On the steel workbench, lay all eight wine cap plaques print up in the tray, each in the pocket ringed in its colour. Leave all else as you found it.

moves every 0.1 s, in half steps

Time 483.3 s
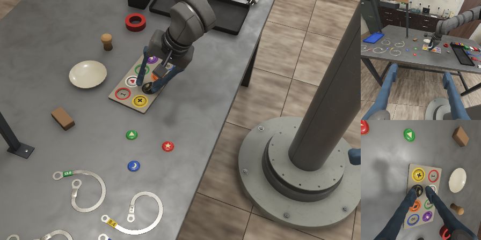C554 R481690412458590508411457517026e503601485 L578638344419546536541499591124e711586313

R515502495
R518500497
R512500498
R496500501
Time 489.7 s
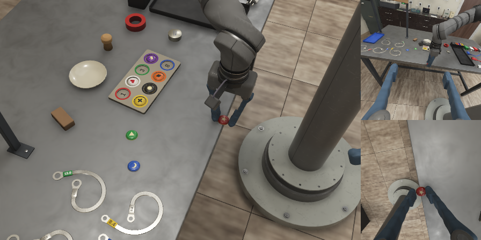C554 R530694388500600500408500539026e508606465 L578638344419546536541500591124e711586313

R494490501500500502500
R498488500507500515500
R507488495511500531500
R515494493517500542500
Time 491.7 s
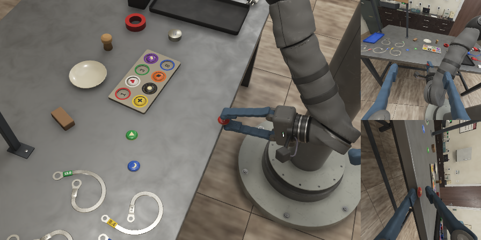C554 R530693387412528537474404511026e554615414 L578638344419546536541500591124e711586313

R496496501e533526501
hold
R498498500500498502500
hold
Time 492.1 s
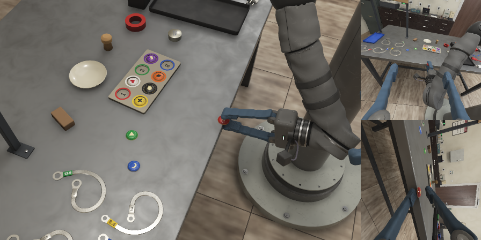C554 R530693387410524538478403509026e559619414 L578638344419546536541499591124e711586314

hold
hold
R496500501500500502480
hold
hold
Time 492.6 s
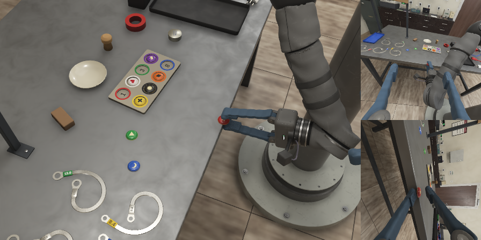C554 R530693387410523537478403509026e559619414 L578638344419546536541499591124e711586313

R496500501500500500500
hold
R496500503
hold
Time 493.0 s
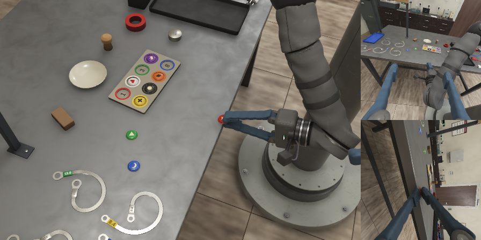C554 R530693387410523537478403509004e559619414 L578638344419546536541499591124e711586313

R496500503500500500497
hold
hold
R488486504499498492500
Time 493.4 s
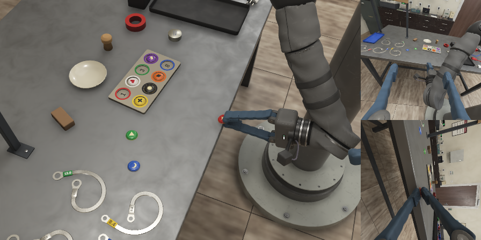C554 R530693387410524537478403509003e559618414 L578638344419546536541499591124e711586313

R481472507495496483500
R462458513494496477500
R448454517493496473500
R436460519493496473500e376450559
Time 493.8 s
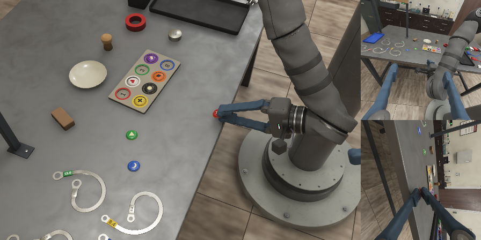C554 R525688389412534534468406511003e545609416 L578638344419546536541499591124e711586313

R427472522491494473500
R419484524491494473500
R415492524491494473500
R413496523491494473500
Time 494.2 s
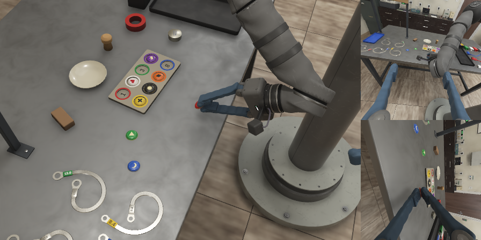C554 R513684393418549529453413514003e526606431 L578638344419546536541499591124e711586313

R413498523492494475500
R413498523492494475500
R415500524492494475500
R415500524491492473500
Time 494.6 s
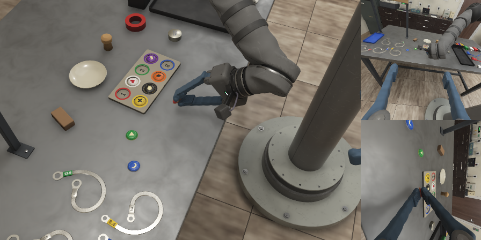C554 R500684396425561525441421516003e514606448 L578638344419546536541499591124e711586314

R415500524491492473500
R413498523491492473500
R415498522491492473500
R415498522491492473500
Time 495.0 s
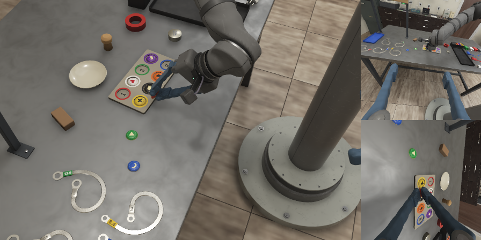C554 R485684401435574519428433517003e507603463 L578638344419546536541499591124e711586314

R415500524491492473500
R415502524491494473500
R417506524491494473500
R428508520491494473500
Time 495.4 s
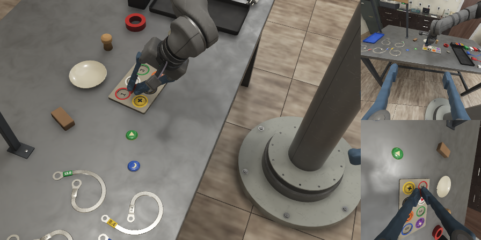C554 R471684405447584513418445518003e504599475 L578638344419546536541499591124e711586314

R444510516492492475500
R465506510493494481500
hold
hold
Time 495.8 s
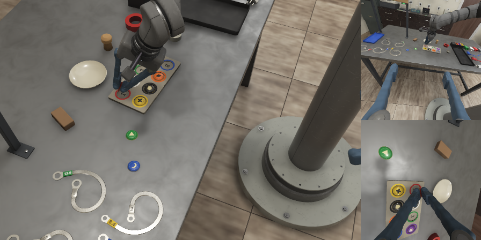C554 R464686408457590508412456517003e503598480 L578638344419546536541500591124e711586313

hold
hold
R500510500
R498518500
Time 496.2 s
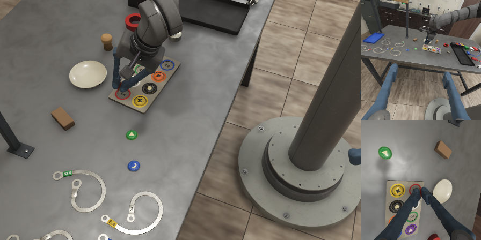C554 R464686408457590508412457517003e503599480 L578638344419546536541500591124e711586313

R498520500
R496516501
R496510501
R494506501
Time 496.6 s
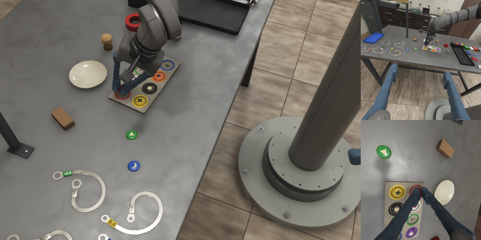C554 R463689408457590508412457517003e503600480 L578638344419546536541500591124e711586313

hold
R498500500
hold
hold
R500500500500500500520
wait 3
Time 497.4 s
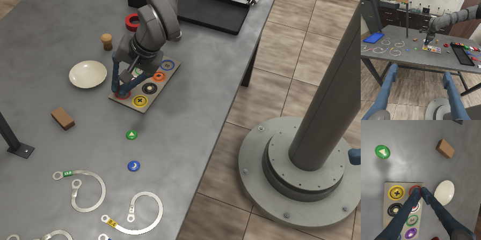C554 R463689408457590508412457517003e503600480 L578638344419546536541499591124e711586313

hold
hold
hold
hold
R504502499
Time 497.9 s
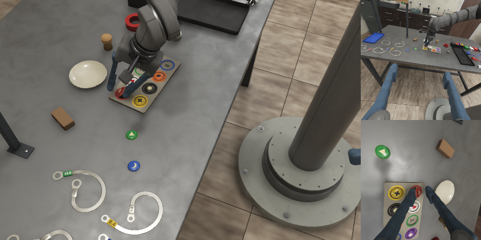C554 R463689408457590508412457517026e503600480 L578638344419546536541499591124e711586313

R510504498
R514504498
R516504497
R516502497
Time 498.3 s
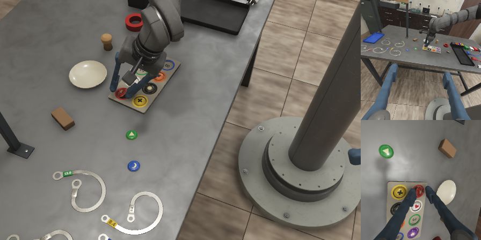C554 R465689407457590508412456517026e503601480 L578638344419546536541499591124e711586313

R518502499
R510500498
R496500501
R484500503
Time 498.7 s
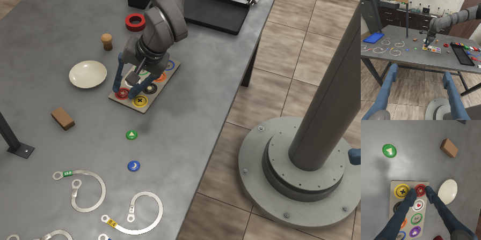C554 R466690407457590508412456517026e504601480 L578638344419546536541499591124e711586313

R480500503
R484494503
R490486502
R500480488501494496500
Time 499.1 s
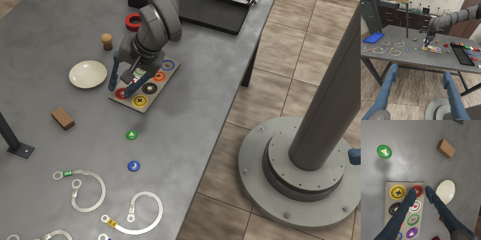C554 R464688408457590508411457517026e503600480 L578638344419546536541499591124e711586313

R510484466502484486500
R517492442502474475500
R522496425503470469500
R524498415503466469500
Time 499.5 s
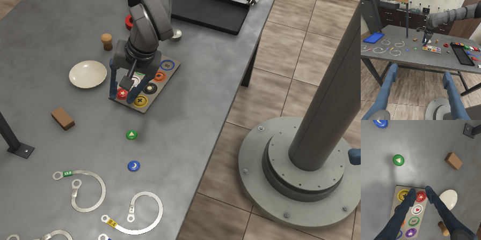C554 R465687400467594505406466506026e504600475 L578638344419546536541500591124e711586313

R528500410501466469500
R528502410501466469500
R528506412501466467500
R525508419503466467500
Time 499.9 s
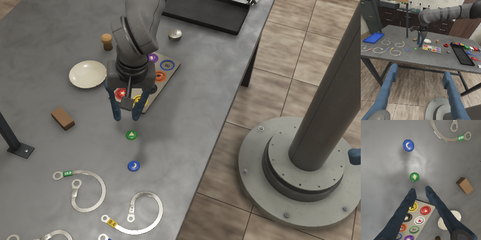C554 R470687384486599501402486485026e507601461 L578638344419546536541500591124e711586313

R521510432501466467500
R518510450502472473500
hold
hold
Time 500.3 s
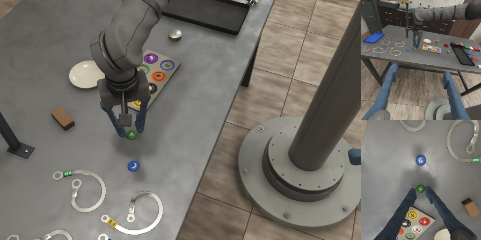C554 R473689376500600500404500471026e514603446 L578638344419546536541500591124e711586314

hold
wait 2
R500518502
R500534502
R500536502
